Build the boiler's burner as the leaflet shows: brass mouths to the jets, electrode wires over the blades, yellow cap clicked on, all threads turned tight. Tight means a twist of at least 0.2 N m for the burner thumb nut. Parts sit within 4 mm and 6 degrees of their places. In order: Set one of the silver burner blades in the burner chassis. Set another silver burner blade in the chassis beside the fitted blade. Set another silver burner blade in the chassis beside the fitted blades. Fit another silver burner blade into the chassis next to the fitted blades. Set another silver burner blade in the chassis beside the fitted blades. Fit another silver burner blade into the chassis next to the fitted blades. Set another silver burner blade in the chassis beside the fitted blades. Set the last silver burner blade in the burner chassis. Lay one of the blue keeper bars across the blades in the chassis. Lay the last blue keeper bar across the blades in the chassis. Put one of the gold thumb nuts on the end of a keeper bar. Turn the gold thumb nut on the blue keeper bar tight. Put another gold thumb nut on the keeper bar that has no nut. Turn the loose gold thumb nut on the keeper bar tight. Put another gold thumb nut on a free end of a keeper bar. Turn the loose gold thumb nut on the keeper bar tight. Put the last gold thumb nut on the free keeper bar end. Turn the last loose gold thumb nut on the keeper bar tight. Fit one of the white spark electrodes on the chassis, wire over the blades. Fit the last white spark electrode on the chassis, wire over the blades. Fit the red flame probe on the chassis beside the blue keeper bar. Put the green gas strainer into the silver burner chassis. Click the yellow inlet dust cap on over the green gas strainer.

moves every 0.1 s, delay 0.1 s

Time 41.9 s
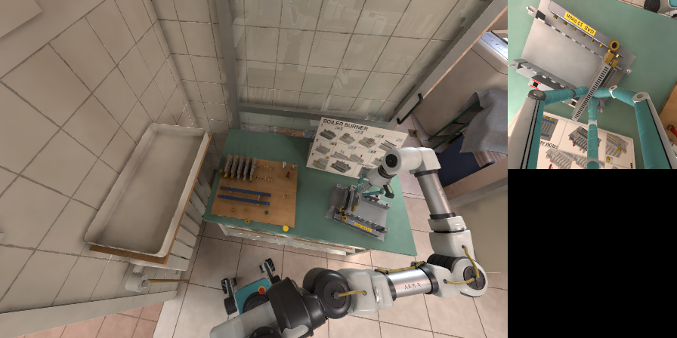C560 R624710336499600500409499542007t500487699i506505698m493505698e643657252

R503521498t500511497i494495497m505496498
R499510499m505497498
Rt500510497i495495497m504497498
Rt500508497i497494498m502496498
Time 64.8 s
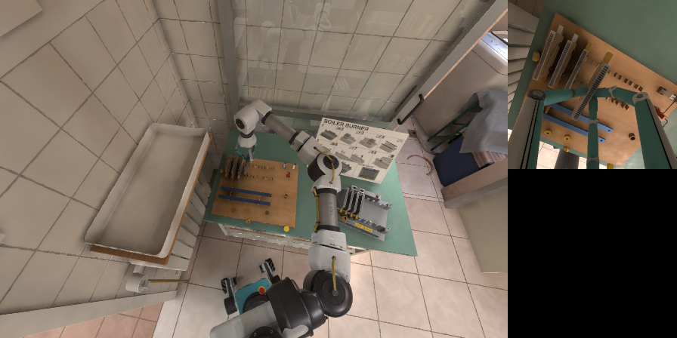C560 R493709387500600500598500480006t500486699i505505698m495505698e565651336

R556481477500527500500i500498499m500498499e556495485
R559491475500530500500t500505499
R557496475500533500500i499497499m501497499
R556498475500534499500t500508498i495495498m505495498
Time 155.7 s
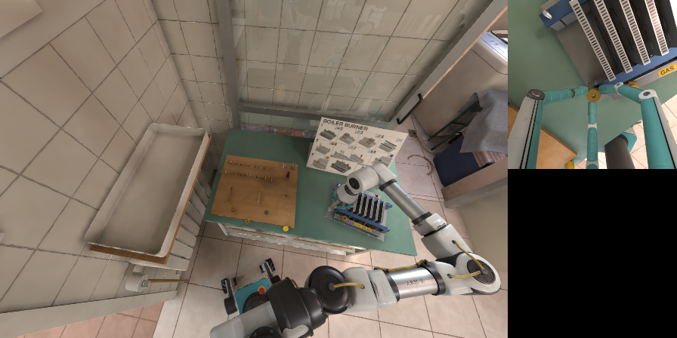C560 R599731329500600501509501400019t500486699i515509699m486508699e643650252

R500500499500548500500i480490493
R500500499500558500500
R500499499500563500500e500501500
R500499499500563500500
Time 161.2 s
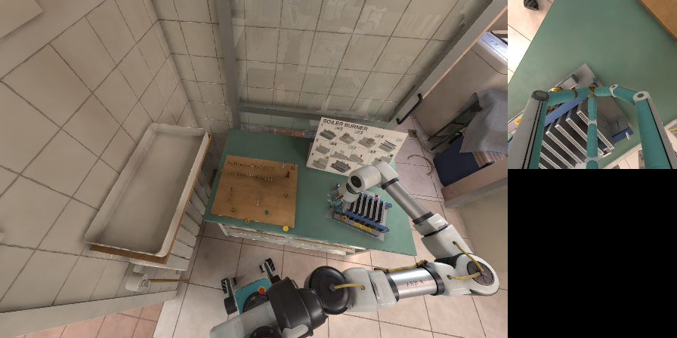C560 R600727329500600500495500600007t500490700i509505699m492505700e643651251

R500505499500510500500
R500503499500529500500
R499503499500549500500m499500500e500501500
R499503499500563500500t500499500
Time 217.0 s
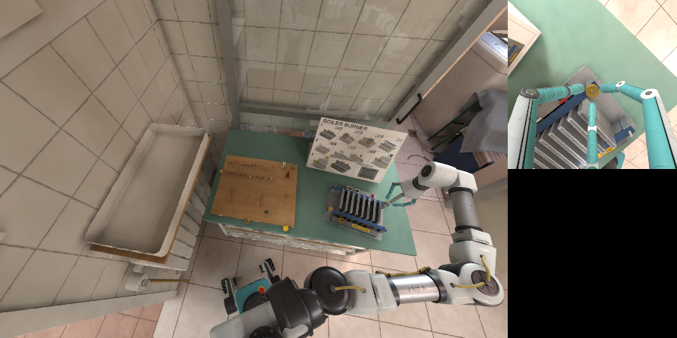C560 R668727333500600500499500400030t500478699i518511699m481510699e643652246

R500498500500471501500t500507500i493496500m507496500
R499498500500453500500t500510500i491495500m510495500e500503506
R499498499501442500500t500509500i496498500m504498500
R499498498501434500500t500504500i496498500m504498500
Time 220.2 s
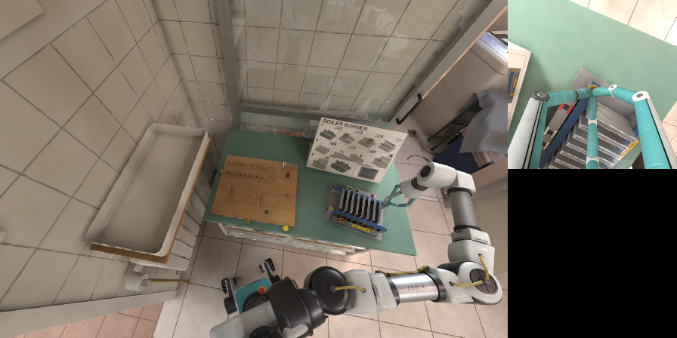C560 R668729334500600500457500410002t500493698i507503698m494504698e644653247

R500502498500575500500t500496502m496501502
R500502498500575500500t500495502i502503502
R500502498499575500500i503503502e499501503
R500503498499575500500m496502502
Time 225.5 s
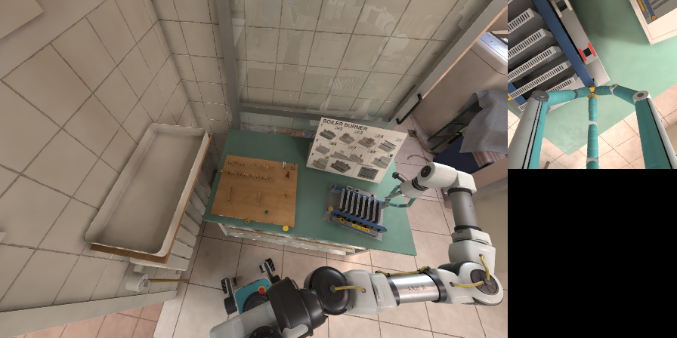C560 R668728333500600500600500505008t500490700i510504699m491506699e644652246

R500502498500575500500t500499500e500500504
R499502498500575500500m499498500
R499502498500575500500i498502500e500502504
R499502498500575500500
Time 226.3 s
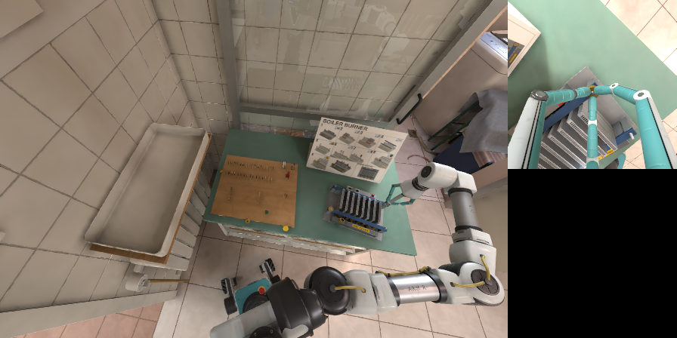C560 R668729333500600500477500403008t500490699i510504699m492505699e644651246

R498501498500576500500m498499501
R498501499500575500500i497504501e500502505
R499502499500575500500
R499502499500575500500m497500501e500503506
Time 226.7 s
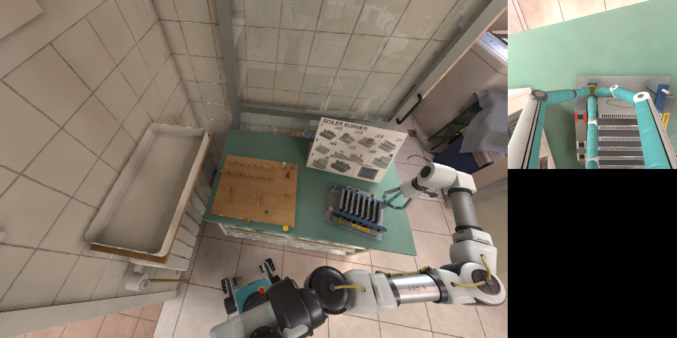C560 R668729333500600500416500447007t500489699i508506699m492504699e644651246

R499502499500575500500t500500501
R499502499500575500500i500502501
R499502499500575500500t500500501i501502501m497501501e500501505
R499502499500575500500
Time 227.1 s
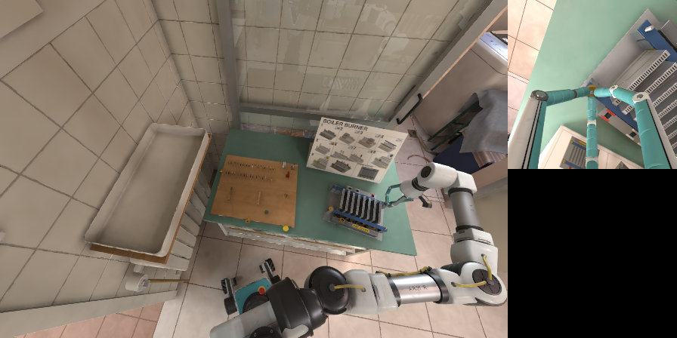C560 R668728333500600500405500531007t500489700i507506699m491504699e644650246

R499502499500575500500
R499502499500575500500i502501501m498501501e500501505
R499502499500570500500
R499502499500561500500m498502501
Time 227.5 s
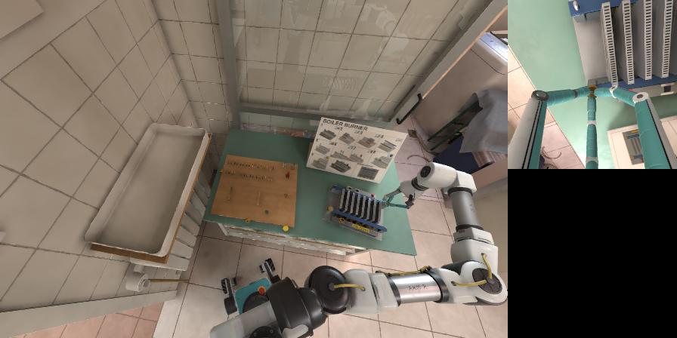C560 R668729333501600500463500593008t500490700i507506699m490504700e644650247

R499502499500544500500i503500501
R499502499500525500500
Rm499502501
Ri504500501
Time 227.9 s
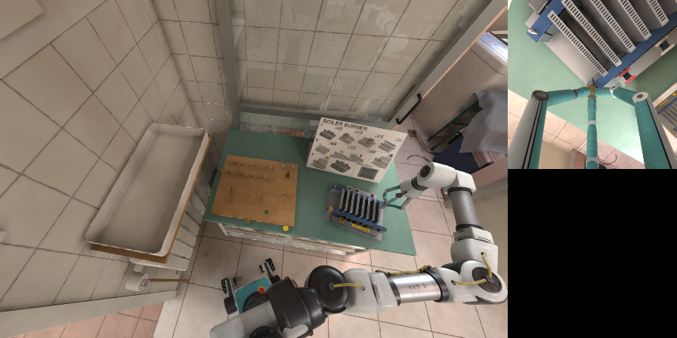C560 R668729334500600500510500600008t500490700i508506700m491505700e644649247

Rt500500499
hold
R499500499500501500500
R499496498i504500501
R499494498500493500500t500500501
R499494498500479500500m499502501e500504503
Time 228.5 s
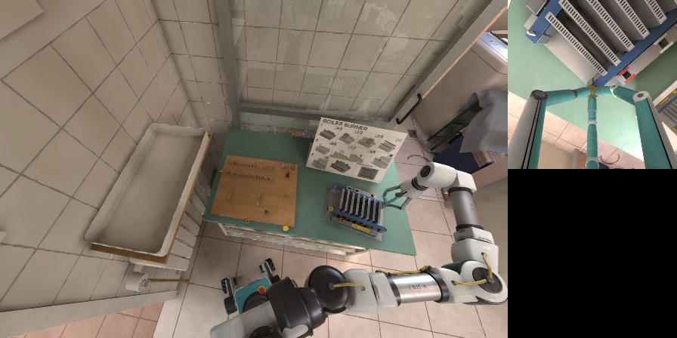C560 R668728333500600500511500599010t500490699i511505700m490506700e643649247

R498496499500461501500i499500499m501500499e500507504
R499498499500444501500i498500499m501499499e500507505
R499499499500433500500
R499499498500428500500i499500500
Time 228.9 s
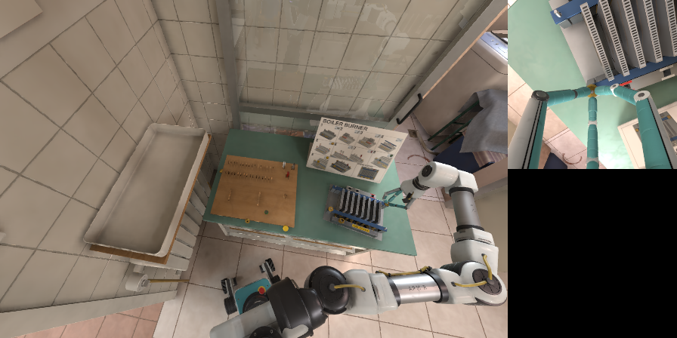C560 R668727333500600500463500593009t500490700i510505699m491506700e643650246

R499498499500427500500e500503504
R499498499500426500500
R499498499500426500500
R499499498500426500500e500503504
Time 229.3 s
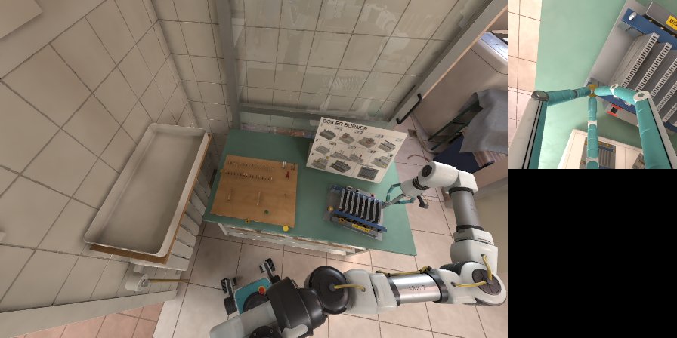C560 R668728333500600500405500532009t500490700i509505699m491506700e643651246

R499499499500426500500
R499499499500426501500e500506505
R499499498500426500500
R499498498500426500500
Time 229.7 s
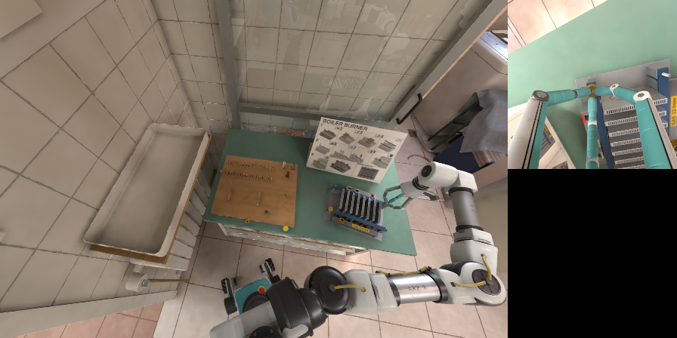C560 R668728333500600500415500447009t500490700i509505699m491506700e643651246

R499498498500426500500e500504505
R499498499500427500500
R499499499500427500500
R499499499500426500500e500502505
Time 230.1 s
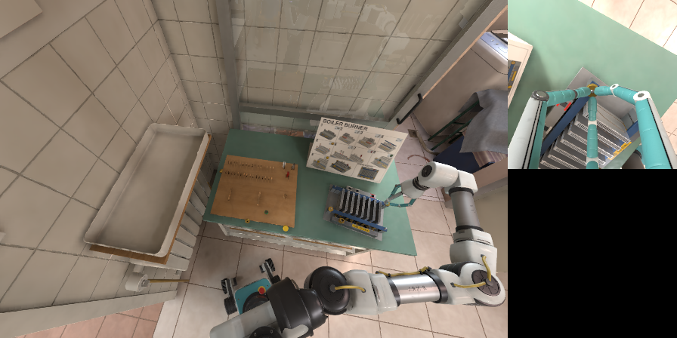C560 R668727333500600500497500400009t500490700i509505699m491506700e643651246

R499499498500426500500
R499499499500426501500e500505505
R500499499500426501500
R499498499500426501500
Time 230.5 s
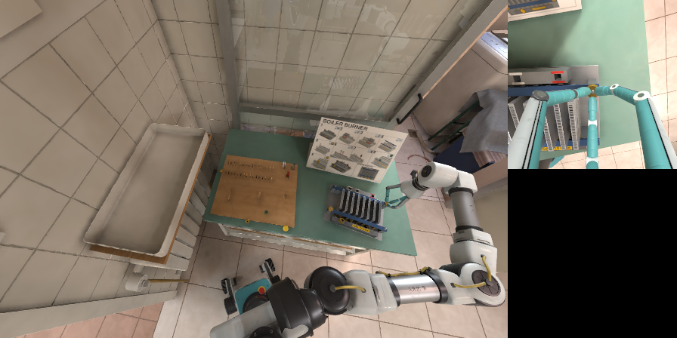C560 R668728333500600500567500426009t500490700i509505699m491506700e643651246

R499498499500426500500e500504505
R499498499500426500500
R499499499500426500500
R499499499500426501500e500503505
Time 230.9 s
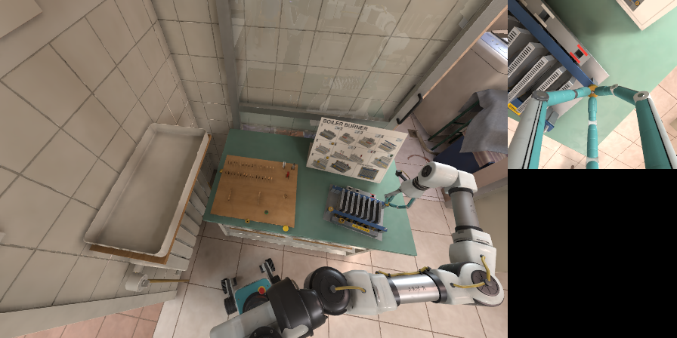C560 R668728333500600500600500505009t500490700i509505699m491506700e643652246

R499498499500432501500
R499498499500441500500
R499500499500457500500
R499504499500476500500
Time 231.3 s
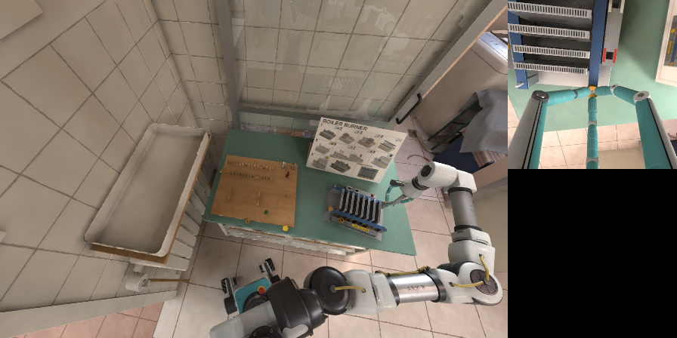C560 R668728333500600500568500573009t500490700i509505699m491506700e643652246

R499505498500498500500
R499504498501520500500e500505503
R499503498500540500500e500505504
R500503499500557500500i499500500m500499500
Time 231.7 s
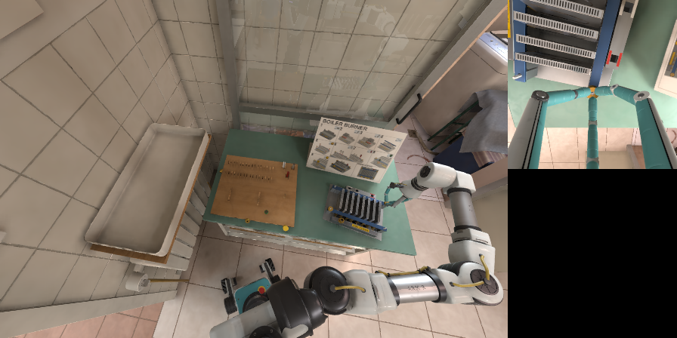C560 R668729333500600500568500574008t500490699i510506699m491506699e644652246

R500503499500567500500t500499500
R499503499500573500500e500502505
R499503498500575500500m500498500
R499503498500575500500
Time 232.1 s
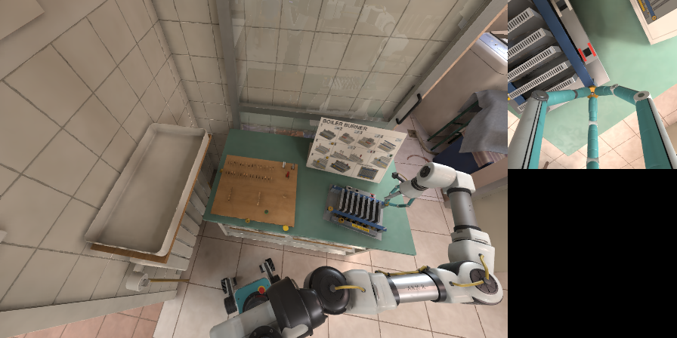C560 R668729334500600500600500506008t500490699i510505699m491506699e644652247

R499502498500575500500e500501504
R499502498500575500500t500498501i498500501
R499502498500575500500m499498501e500502504
R499503498500575500500
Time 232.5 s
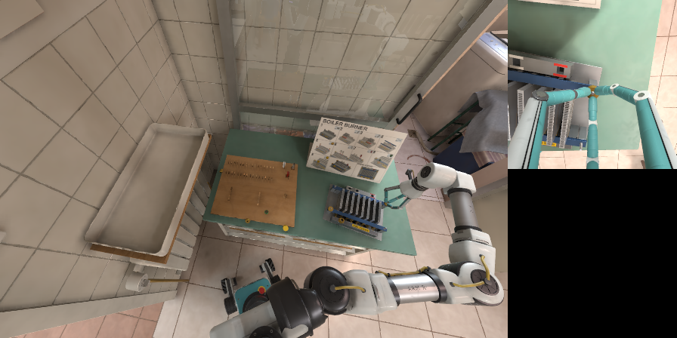C560 R668729334500600501568500427008t500490699i510505699m492505699e644652246

R499503498499575500500e499501504
R499503499500575500500
R499503499500575500500t500499500e500502505
R499503499500575500500i497502500m498500500
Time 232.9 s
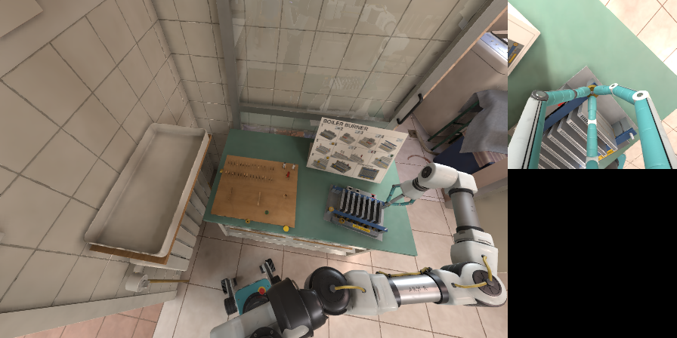C560 R669728333500600500487500401007t500489700i510504700m492504699e644651246

R499503499500575501500e500502505
R499503499500575501500i497503500m498500501
R499503499500575500500m498501501e500502504
R499503499500576500500
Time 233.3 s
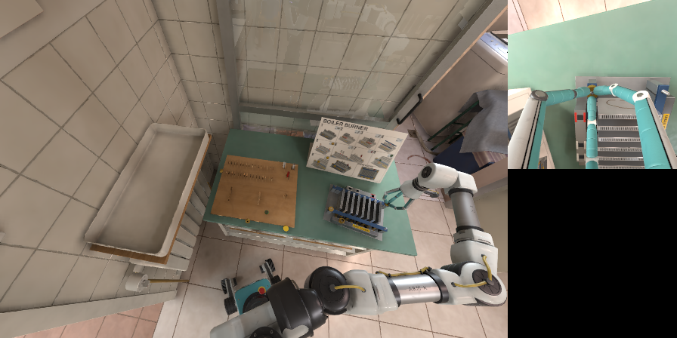C560 R669728333500600500416500446007t500489699i509504699m492504699e644651246

R499503499500576500500i498503501
R499503499500575500500e500501505
R499503499500575500500i499504500
R499503499500575500500t500500501i499504500m498502501
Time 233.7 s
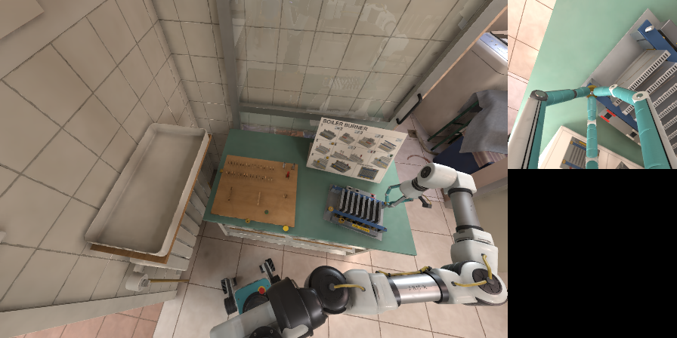C560 R669729333500600500405500531007t500489699i508504699m491504699e644650246

R499503499500575500500i499504501e500501505
R499503499500575500500i500502501m497502501
R499503499500570500500i501501501
R499503499500561500500i501500501e500502505
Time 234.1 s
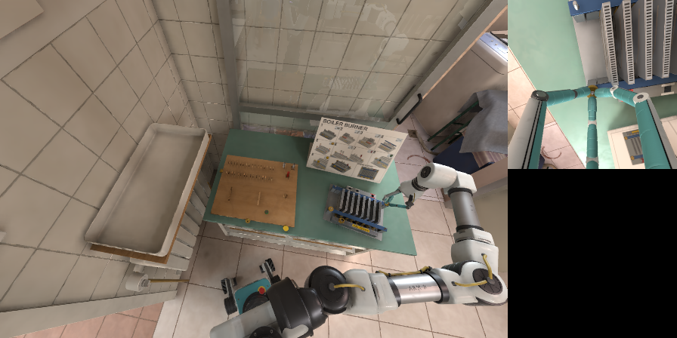C560 R669729333500600500463500593008t500490700i507507699m491505699e644650247

R499503499500544500500i502500501
R499503499500525501500m498501501
Ri503499501
hold
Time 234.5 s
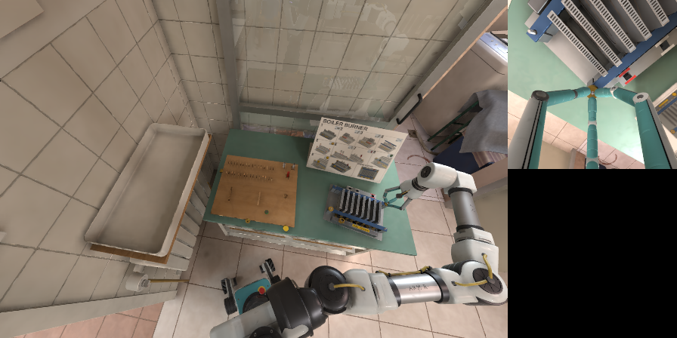C560 R669729333500600500510500600008t500490700i507507700m490506700e644649247

Rt500500499
R499503499500501500500i504498501m499501501
R499501499
R499497498
R499495498500493500500t500500501i505498501
R498495498500479500500
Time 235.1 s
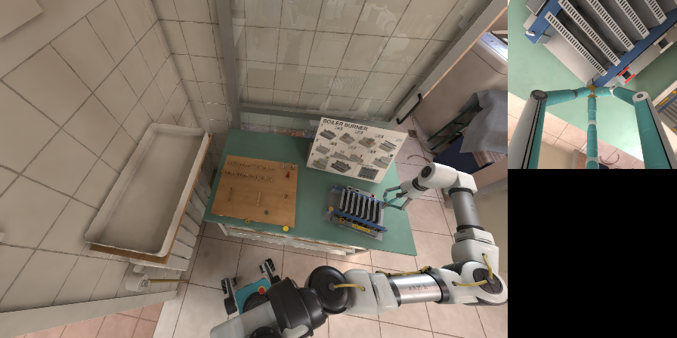C560 R668728333500600500511500599009t500490699i509505700m490505700e644649246

R499496498500461500500i500500499m501500500
R499497499500444500500i498501499m501499499e500504504
R499498499500433500500
R499498499500428500500e500506504
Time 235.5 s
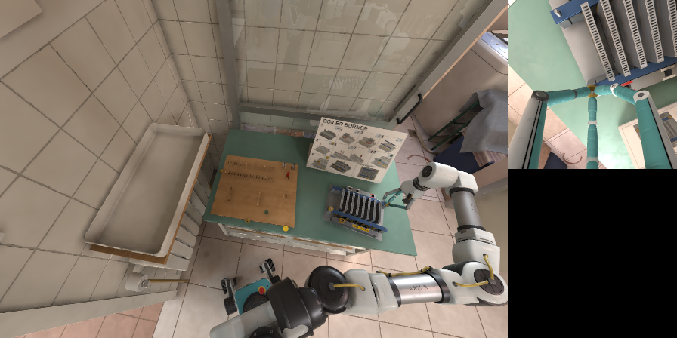C560 R668728333500600500463500593009t500490700i510505699m491506700e643649246

R499499498500427500500i499500500
R499499499500426500500
R499499499500426500500e500504504
R499498499500426500500
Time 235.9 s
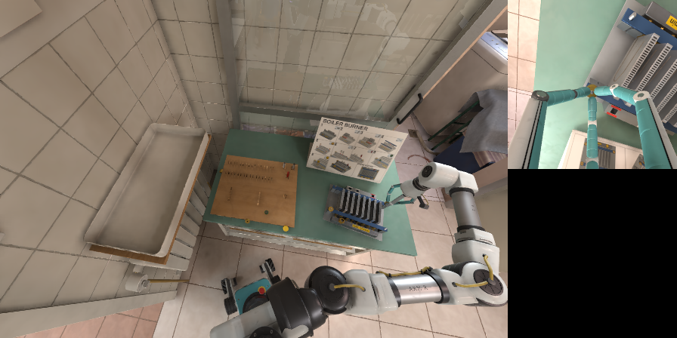C560 R668728333500600500405500532008t500490700i509505699m491505699e643649246

R499498499500426500500
R499499499500426500500e500505505
R499499499500426500500
R499499499500426500500
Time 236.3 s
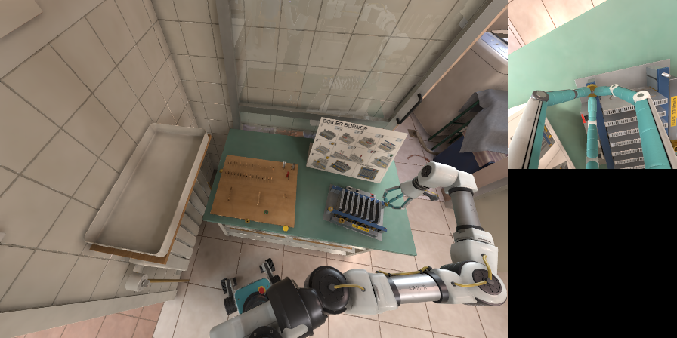C560 R668728333500600500415500447008t500490700i509505699m491505699e643650246

R499499498500426500500e500503504
R499498498500426500500
R499499498500427501500
R499498499500427500500e500503504
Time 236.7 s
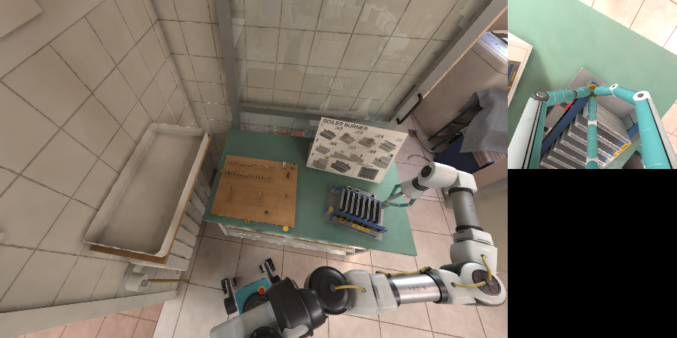C560 R668728333500600500486500401008t500490700i509505699m491505699e643651246

R499499499500426500500
R499499499500426500500e500505504
R500499498500426501500
R499498499500426501500e500505505
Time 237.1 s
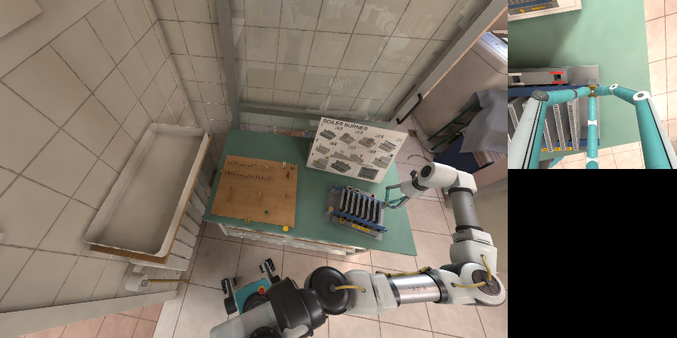C560 R668728333500600500567499426008t500490700i509505699m491505699e643651246

R499498499500426501500
R499498499500426500500
R499499499500426500500e500503505
R499499499500426500500
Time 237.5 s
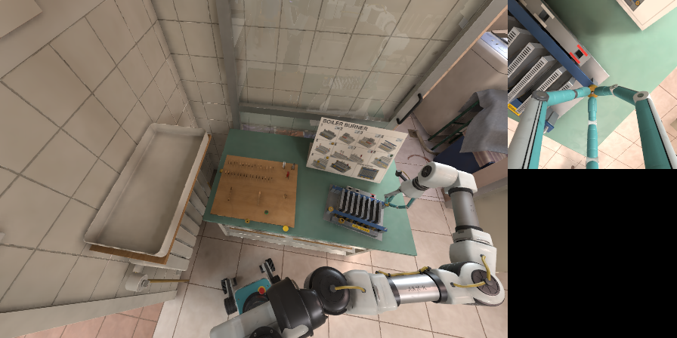C560 R668728333500600500599500515008t500490700i509505699m491505699e643652246

R499499498500432500500
R499498499500441501500e500503505
R499500499500457501500
R499504499500476500500
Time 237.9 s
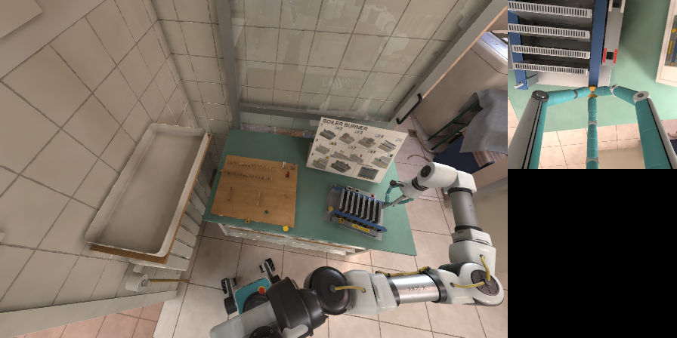C560 R668728333500600500568500573008t500490700i509505699m491505699e643652246

R499506499500498500500
R499503498500519500500
R499503499500540500500
R499503499500557500500m500499500e500503505
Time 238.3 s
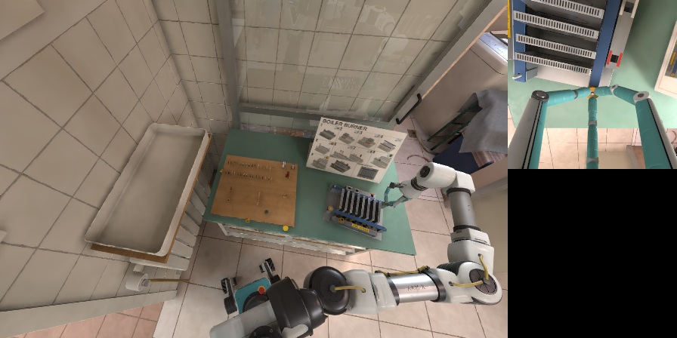C560 R668729334500600500567500574008t500490699i509505699m491506699e644653247

R499503499500568500500t500499500
R500503499500573500500
R500503499500575500500e499501502
R499503498500575500500
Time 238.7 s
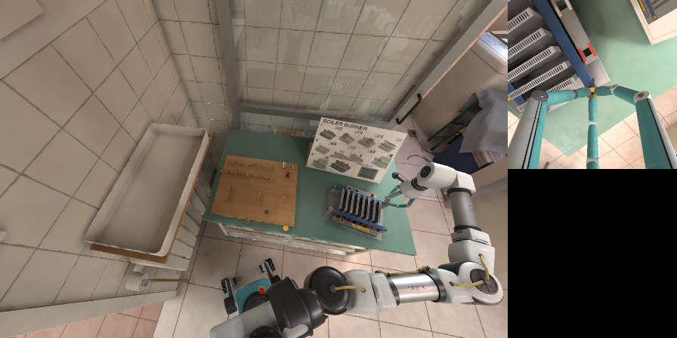C560 R668729334500600500600500506008t500490699i509505699m491506699e644652247

R499503498500575500500m500498501e500502503
R499503498499575500500
R499503499500575500500t500498501e500501504
R499503499500575500500i499501501
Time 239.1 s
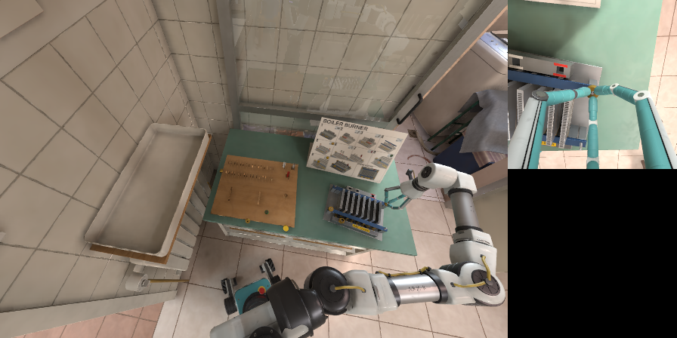C560 R668729333500600500568500427008t500490699i510504699m492506699e644652246

R499503499500575500500i498502501e500502504
R499503499500575500500m498498501
R499504499500575500500m498498501e500501504
R499504499500575500500e500501504
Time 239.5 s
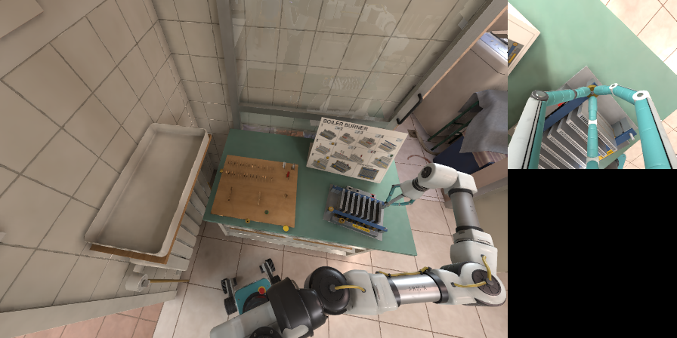C560 R669729333500600500488500401008t500489700i510504699m492505699e644651246

R499504499500576500500i498503501m498498501e500502504
R499504499500576500500e500501505
R499504499500575500500i497504501m497498501e500500505
R499504500500575500500i496506501e500500506
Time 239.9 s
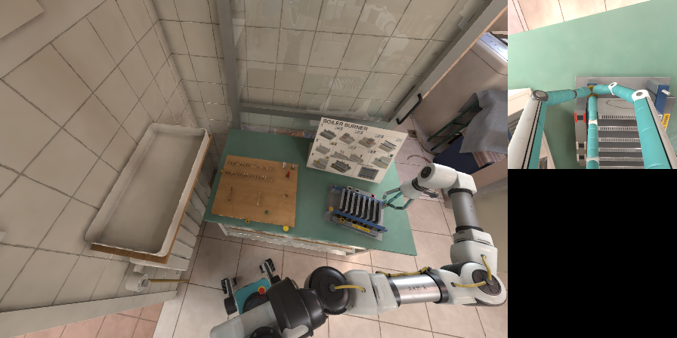C560 R669729333500600500415501447008t500489700i511501699m493505699e644651246

R499504499500575500500i497507501m496498501e500500505
R499504499500575500500t500499500m495499501e500500505
R499504499500575500500i499507501e500500505
R499504499500576501500i500507501m495499501e500500505
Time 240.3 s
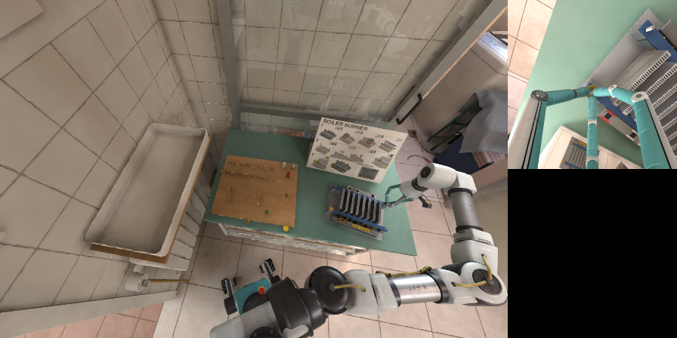C560 R669729333501600500405500530005t500489699i507504699m493504699e644650246

R499504499500576501500t500500501i501507501m495499501e500500505
R500504499500575500500i502506501e500500505
R499504499500570500500i503505501m495499501e500500504
R499504499500561500500e500501505
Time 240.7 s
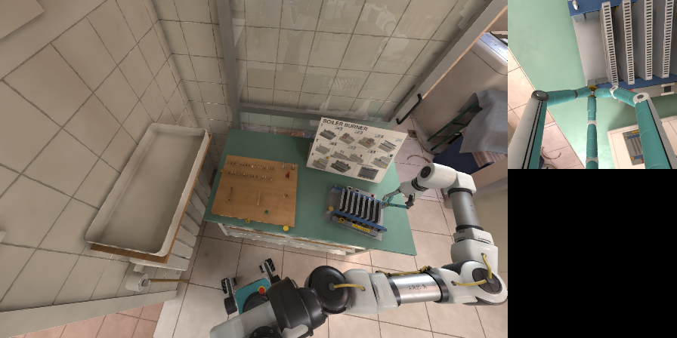C560 R669729334500600500463500593007t500491699i507507699m491504699e644650247

R499504499500544500500t500498501i503503502m496500502
R499504499500525500500t500497501i503502502
R499504499500511500500
Rt500497501i503502502
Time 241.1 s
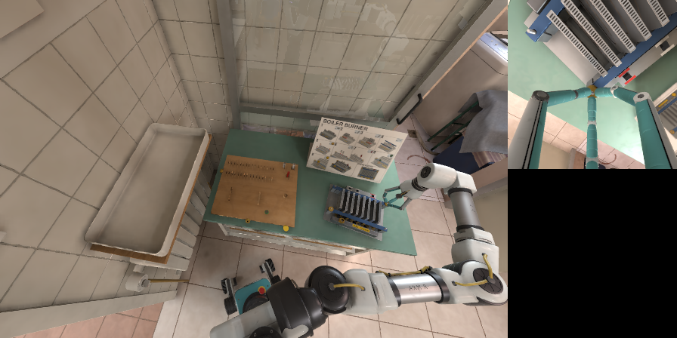C560 R669729333500600500509500600007t500491699i508506699m491505699e644649247

hold
Rt500497501m496501502
R499502498i504502502
R499498498t500497501
R499496498499493500500m497501501
R499496499500480500500i505501501
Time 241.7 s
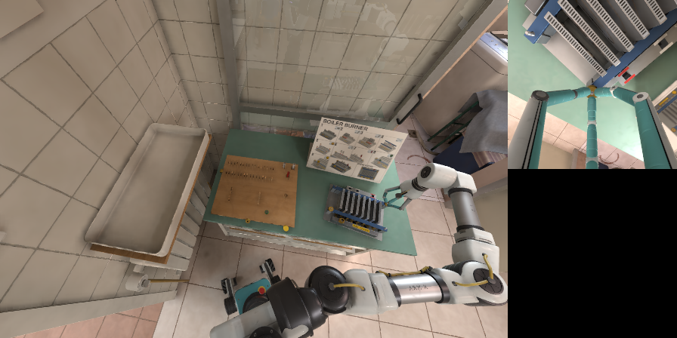C560 R668729333500600500511500599009t500489700i508506700m490505700e644649246

R499497499500462500500t500501499e500503504
R499497499500446500500t500502499i500499499m502500499
R499498498500435500500i497498499m503500499
R499498498500430500500i497498499e500503503
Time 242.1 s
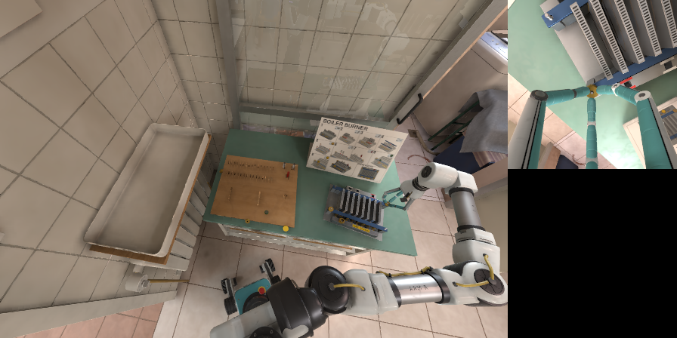C560 R668728333500600500474500597013t500489700i512507701m488505700e643649246

R499498498500428500500
R499499499500428500500e500505504
R499499499500428500500
R499499499500428500500e500504504
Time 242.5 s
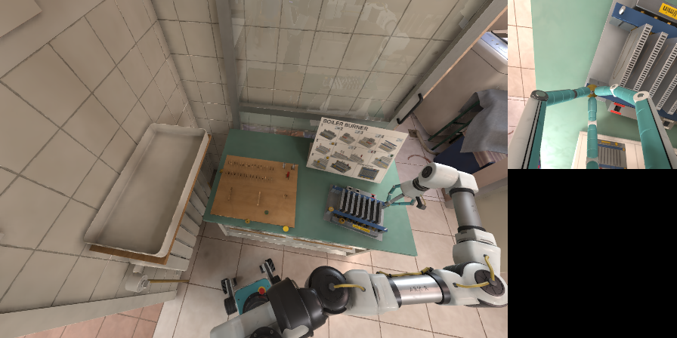C560 R668728333500600500411500545009t500489699i509506700m490506700e643649245

R499499498500428500500
R499499499500428500500e500505504
R499499499500428500500
R499498499500428500500e500505505
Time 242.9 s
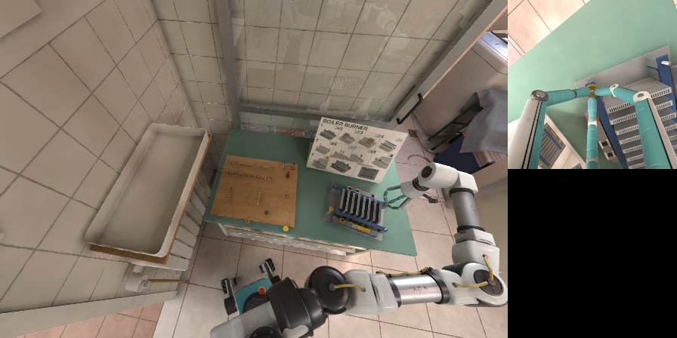C560 R668728333500600500408500462009t500489699i509505700m490506700e643650245

R500498498500428500500
R499498499500428500500e500505505
R499499499500428500500
R499499499500428500500
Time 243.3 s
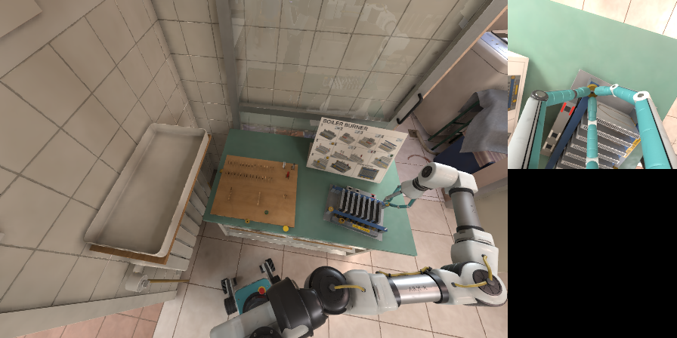C560 R668728333500600500468500405009t500489699i509505700m490506700e643650246

R499499499500428500500e500504505
R499498499500428500500
R499499499500433500500
R499499498500443500500
